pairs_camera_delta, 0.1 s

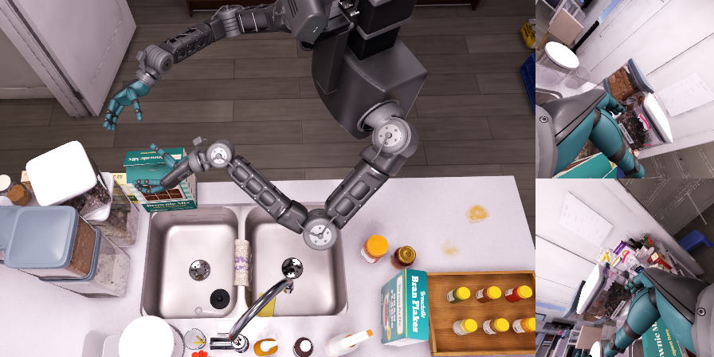R -435 -173 1267, 5 95 -31, -94 15 30, 96, tips 15 -12 123, 21 105 124, 4 106 125, -13 106 121. L -347 -35 1196, -91 -30 28, 35 -92 15, 96, tips 15 12 123, 21 -102 125, 4 -106 125, -13 -107 121. Base. Camera 1515, -1 -42 -91

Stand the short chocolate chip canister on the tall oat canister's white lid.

R: position x=+0 y=-1 z=+0 rotation rx=+0.0 ry=-0.1 rz=-0.2 thumb thumb_x=+0 thumb_y=+0 thumb_z=+0 index index_x=+0 index_y=+0 index_z=+0 middle middle_x=+0 middle_y=-1 middle_z=+0 ring ring_x=+0 ring_y=+0 ring_z=+0 | L: position x=+1 y=-1 z=+0 rotation rx=+0.0 ry=+0.0 rz=+0.1 thumb thumb_x=+0 thumb_y=+0 thumb_z=+0 index index_x=+0 index_y=-4 index_z=-2 middle middle_x=+0 middle_y=+0 middle_z=+0 | base forward=+0 left=+0 turn_left=+0.0
